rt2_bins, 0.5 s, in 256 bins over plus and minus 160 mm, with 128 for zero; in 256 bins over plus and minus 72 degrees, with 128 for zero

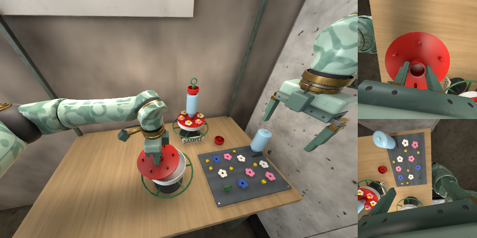R 397 -291 318, 1 -1 -100, -95 -32 0, 110. L 421 77 164, 0 0 -100, 100 7 0, 39. Base. Head 0 38. Camera 159 1 541, 79 0 -61, 0 -100 0

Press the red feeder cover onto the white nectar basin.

0 128 128 128 128 128 128 0 130 109 116 128 128 128 188 128 128 128 128 128
